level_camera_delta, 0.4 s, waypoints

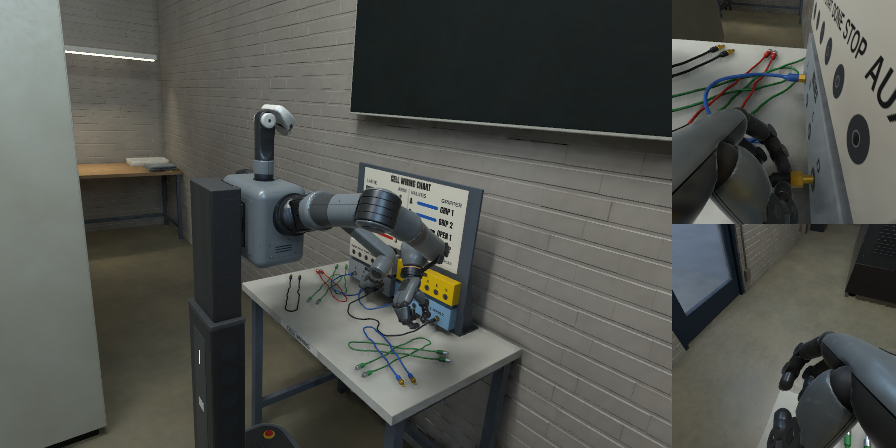R 269 581 1048, 44 86 -27, -77 20 -61, 8, tips 17 29 108, 25 63 109, 6 44 75, -13 40 67. L 217 766 1667, 45 80 40, 82 -18 -55, 1, tips 16 -32 108, 25 -55 109, 6 -45 63, -14 -43 57. Base. Camera 807, 2 27 96, 100 -6 0

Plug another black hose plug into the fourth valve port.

R500500500500500500501t500499500i500500500m500500499r500500500 L502493502501497496499t504478488i498520486m500500500r500499499 B500500500
